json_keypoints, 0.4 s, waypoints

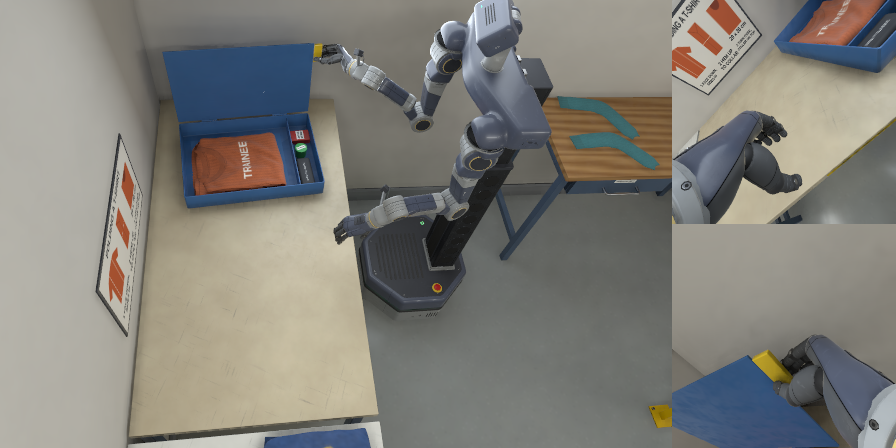R 511 -346 1173, 94 -18 -28, -15 -98 12, 7, tips 15 34 124, 21 56 125, 4 56 125, -13 58 121, -27 53 109. L 431 269 927, 0 0 -100, -98 17 0, 63, tips 15 -8 125, 21 -86 126, 4 -85 126, -13 -86 122, -28 -88 109. Base. Camera 734 1174 2462, -14 -52 -84, -99 11 10
{"right": {"points": [397.3, -324.6, 1206.4, 512.6, -333.3, 1171.6, 508.6, -359.4, 1174.9], "thumb": [15.1, 34.4, 124.2], "index": [21.0, 55.8, 125.0], "middle": [3.7, 56.4, 124.8], "ring": [-12.7, 58.4, 121.4], "little": [-27.4, 53.3, 109.2]}, "left": {"points": [431.0, 268.8, 1047.2, 390.6, 276.3, 927.1, 472.0, 262.0, 927.3], "thumb": [15.1, -7.9, 124.7], "index": [20.8, -85.9, 126.0], "middle": [4.1, -85.3, 125.5], "ring": [-12.8, -86.2, 121.6], "little": [-27.5, -88.5, 109.1]}, "base": [0.0, 0.0, 0.000]}

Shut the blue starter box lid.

{"right": {"points": [391.4, -286.9, 1198.2, 507.2, -293.7, 1165.9, 505.7, -313.1, 1170.8], "thumb": [16.1, 44.5, 121.1], "index": [20.6, 50.5, 123.2], "middle": [4.1, 53.9, 124.2], "ring": [-12.4, 57.2, 121.1], "little": [-27.4, 53.2, 109.2]}, "left": {"points": [431.0, 268.7, 1047.2, 390.4, 276.3, 927.2, 472.0, 262.0, 927.3], "thumb": [15.2, -7.4, 124.7], "index": [20.8, -85.8, 126.1], "middle": [4.2, -85.9, 125.5], "ring": [-12.8, -86.4, 121.6], "little": [-27.4, -88.0, 109.1]}, "base": [-0.1, 0.1, 0.000]}
